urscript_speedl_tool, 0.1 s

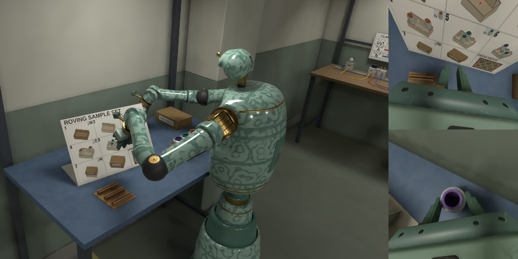R -291 853 1815, -57 82 -1, 0 0 100, 55. L -261 770 1349, -34 87 36, 72 0 70, 18. Base. Camera 937, 4 44 90, 100 -9 0

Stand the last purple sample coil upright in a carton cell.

speedl(in_tool([0.088, -0.011, -0.175, 0.05, 0.00, -0.07]), a=5) # right
rq_move(148) # right
speedl(in_tool([0.000, 0.000, 0.000, 0.00, 0.00, 0.00]), a=5) # left
rq_move(214) # left
set_base([0.000, 0.000, 0.00])
